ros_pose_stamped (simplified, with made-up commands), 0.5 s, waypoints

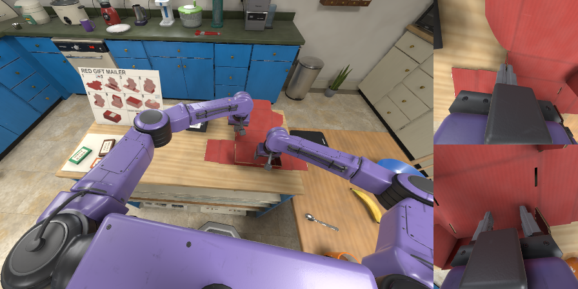R 507 -153 18, 19 1 -98, 6 -100 0, 60. L 624 -3 73, 22 2 -98, 6 -100 0, 3. Base. Head 10 56. Camera 118 13 655, 55 10 -83, 17 -98 0
right_pose: {position: {x: 0.5069, y: -0.1528, z: 0.0180}, orientation: {x: -0.995, y: -0.031, z: -0.093, w: 0.002}}
right_gripper: {position: 0.0601}
left_pose: {position: {x: 0.6239, y: -0.0035, z: 0.0735}, orientation: {x: -0.993, y: -0.030, z: -0.110, w: 0.005}}
left_gripper: {position: 0.0029}
base: {forward: 0.0000, left: 0.0000, turn_left: 0.000}
head: {pan: 0.175, tilt: 0.976}

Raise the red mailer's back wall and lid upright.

right_pose: {position: {x: 0.5058, y: -0.1537, z: 0.0054}, orientation: {x: -0.996, y: -0.026, z: -0.089, w: 0.001}}
right_gripper: {position: 0.0604}
left_pose: {position: {x: 0.5678, y: -0.0091, z: 0.0708}, orientation: {x: -0.980, y: -0.024, z: -0.199, w: 0.003}}
left_gripper: {position: 0.0031}
base: {forward: -0.0001, left: 0.0000, turn_left: 0.000}
